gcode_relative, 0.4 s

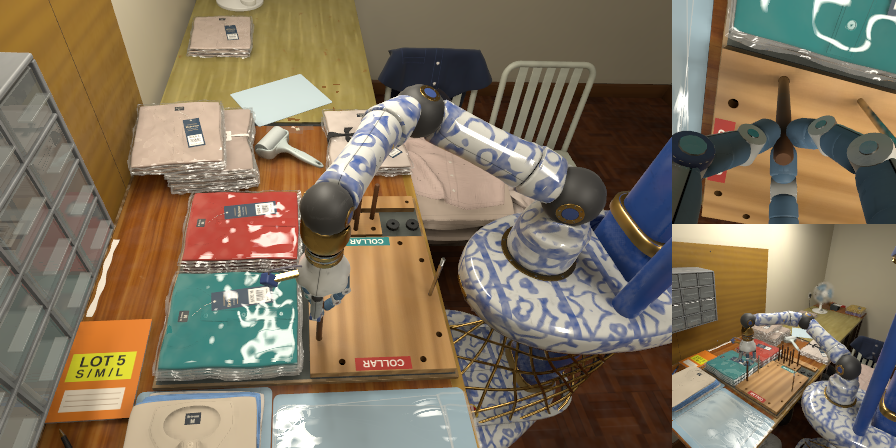R 551 126 158, 1 0 -100, -31 -95 0, 6, tips 0 -11 146, 9 5 146, -9 5 146. Base. Camera 609 549 856, -12 -66 -74, -99 11 5

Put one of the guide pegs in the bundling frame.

G91 G1 X0.7 Y0.2 Z-16.5 A0.0 B0.0 C0.0 S0.0
